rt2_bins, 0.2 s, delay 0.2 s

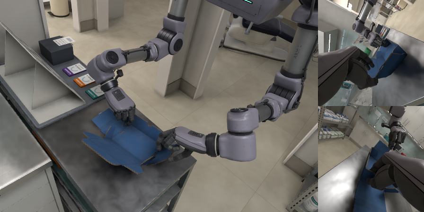R 407 -78 32, 2 22 -97, -8 97 22, 0, tips 15 41 123, 21 53 126, 5 54 125, -12 43 55, -28 40 51. L 440 147 111, 50 -29 -82, -2 94 -35, 31, tips 15 -23 124, 22 -70 125, 5 -70 125, -11 -40 66, -27 -37 60. Base. Camera 815 372 697, -58 -45 -68, -71 69 15

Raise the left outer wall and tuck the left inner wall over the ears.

0 128 128 128 128 128 128 255 128 128 128 128 128 128 128 128 128 128 128 128 128 128 128 138 109 122 140 122 124 173 128 128 128 128 128 128 128 128 128 128 128 128 128 128 128 128 128 128
